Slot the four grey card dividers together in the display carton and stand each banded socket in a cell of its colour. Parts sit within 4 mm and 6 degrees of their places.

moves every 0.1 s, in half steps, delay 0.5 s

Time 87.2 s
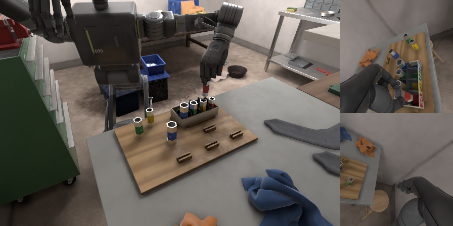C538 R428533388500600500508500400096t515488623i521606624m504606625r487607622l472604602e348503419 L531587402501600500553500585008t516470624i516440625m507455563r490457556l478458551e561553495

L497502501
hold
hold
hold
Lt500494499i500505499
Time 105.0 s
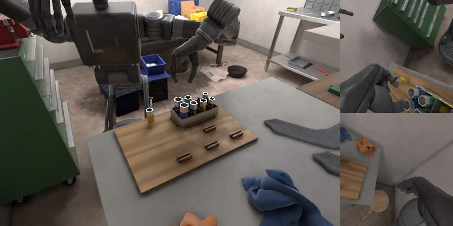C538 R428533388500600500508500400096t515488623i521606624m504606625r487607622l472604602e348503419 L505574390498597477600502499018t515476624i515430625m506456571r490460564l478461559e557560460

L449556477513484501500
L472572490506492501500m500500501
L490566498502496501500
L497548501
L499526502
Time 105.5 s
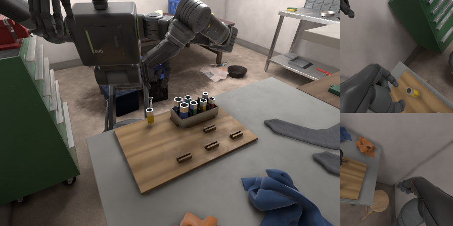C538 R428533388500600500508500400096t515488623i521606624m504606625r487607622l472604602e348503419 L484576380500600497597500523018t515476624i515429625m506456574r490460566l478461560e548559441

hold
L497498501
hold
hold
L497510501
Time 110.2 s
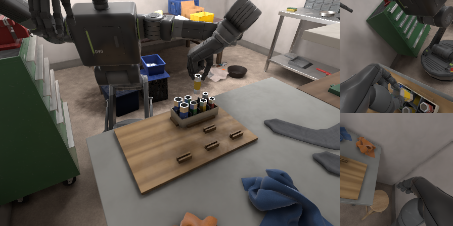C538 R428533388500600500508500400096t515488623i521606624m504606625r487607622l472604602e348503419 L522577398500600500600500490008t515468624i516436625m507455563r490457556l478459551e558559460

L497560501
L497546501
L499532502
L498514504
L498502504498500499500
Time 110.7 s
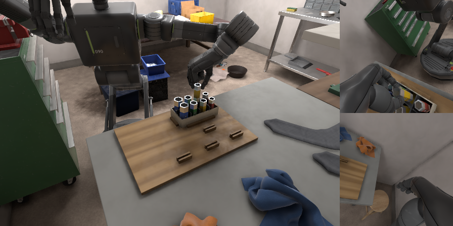C538 R428533388500600500508500400096t515488623i521606624m504606625r487607622l472604602e348503419 L523589398499600500600501490008t515468624i516436625m507455563r490457556l478459551e559562464

hold
hold
Lt501492498i501508498
L497496501t500497499i500503499
Lt500501500i500499500
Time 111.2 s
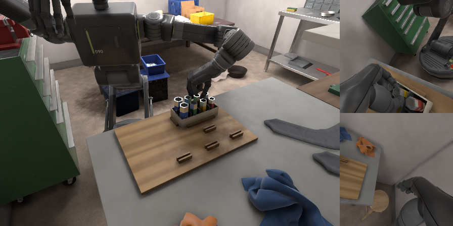C538 R428533388500600500508500400096t515488623i521606624m504606625r487607622l472604602e348503419 L523597398499600499600501490008t515468624i516436625m507455563r490457556l478459551e559564466

L497496501t500501500i500499500
Lt500502500i500498500
Lt500502500i500498500
Lt500504500i500496500
L497494501t500505500i500497500m500501503r500501502l500501501
L497480501i500499500m500501507r500503503l501502505
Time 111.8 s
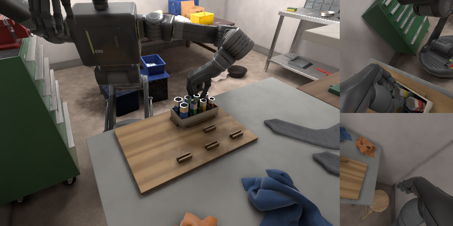C538 R428533388500600500508500400096t515488623i521606624m504606625r487607622l472604602e348503419 L522597398499600499600500490011t515470624i515434625m507455563r490457556l478459551e559564466

L499464502m500502507r500502506l500501504
L499440502i500500501m500501507r500501504l500501503
L502424505i500499500m500500505r500500503l500501505e498480486
L514414513m500500502r500500502l501501504e499478493
L527416523m500499502r500500502l501500504e501476503
L540420533r500500502
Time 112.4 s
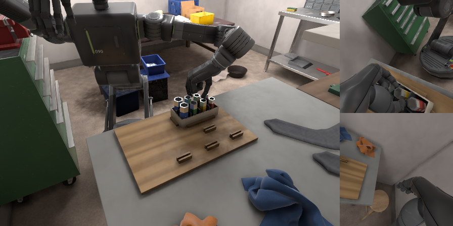C538 R428533388500600500508500400096t515488623i521606624m504606625r487607622l472604602e348503419 L523593398499600499600500490017t515475624i515431625m507456569r490460559l478460554e559563465

L547434536r500500502
L543450532r500500502
L529464524r500500502
L512480512
hold
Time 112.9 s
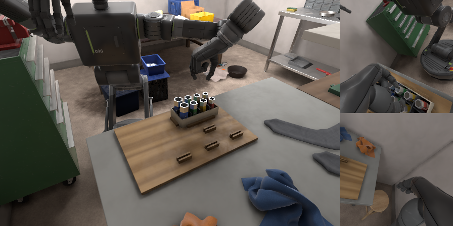C538 R428533388500600500508500400096t515488623i521606624m504606625r487607622l472604602e348503419 L528574402499600499600501491018t515476624i515430625m507456574r490460563l479461559e559558465

hold
hold
hold
hold
hold
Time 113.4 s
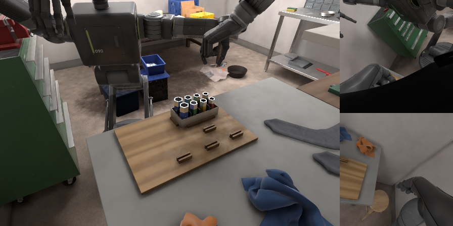C538 R428533388500600500508500400096t515488623i521606624m504606625r487607622l472604602e348503419 L534567407499600499600501491018t515476624i515430625m507456574r490460566l479461560e559556466

hold
hold
hold
hold
hold
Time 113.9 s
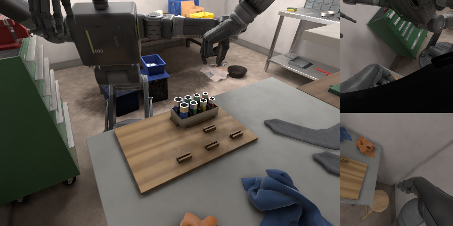C538 R428533388500600500508500400096t515488623i521606624m504606625r487607622l472604602e348503419 L534567407499600499600501490018t515476624i515430625m507456574r490460566l479461560e559556466

hold
hold
hold
hold
hold
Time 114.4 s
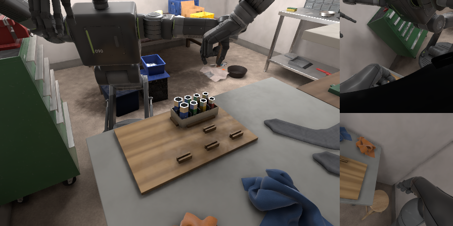C538 R428533388500600500508500400096t515488623i521606624m504606625r487607622l472604602e348503419 L534567407499600499600501490018t515476624i515430625m507456574r490460566l479461560e559556466

done
